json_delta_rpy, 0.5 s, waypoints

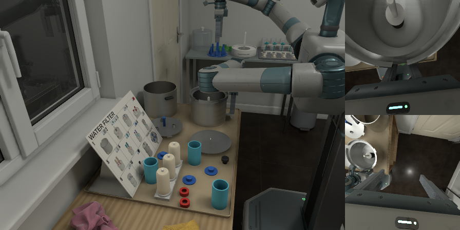R 527 -472 403, 0 0 -100, 0 -100 0, 128. L 402 -181 75, 0 0 -100, 1 -100 0, 36. Base. Camera 362 1202 790, 24 -84 -48, -97 -25 -3

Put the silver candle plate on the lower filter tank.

{"right": {"position": {"x": -1.4, "y": 0.7, "z": 0.9}, "rotation": {"roll": -0.1, "pitch": -0.1, "yaw": 0.0}}, "left": {"position": {"x": -0.7, "y": 1.3, "z": 83.7}, "rotation": {"roll": 0.0, "pitch": -0.1, "yaw": 0.0}}, "base": {"forward": -0.1, "left": 0.1, "turn_left": 0.0}}
